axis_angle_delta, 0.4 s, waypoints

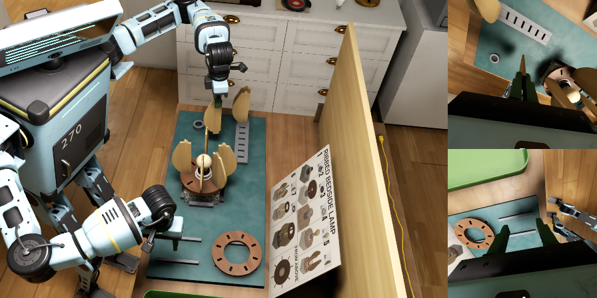R 485 -187 161, 0 1 -100, -93 -36 -1, 56. L 403 330 251, -1 0 -100, 56 -83 0, 5. Base. Camera 860 -719 1282, -25 62 -74, 91 42 5

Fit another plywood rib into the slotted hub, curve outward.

right position: 0.0 0.0 0.0
left position: -6.0 -15.7 1.2; rotation: -0.01 0.00 1.00 14.8; gripper: 0.0
base: 0.0 0.0 0.0
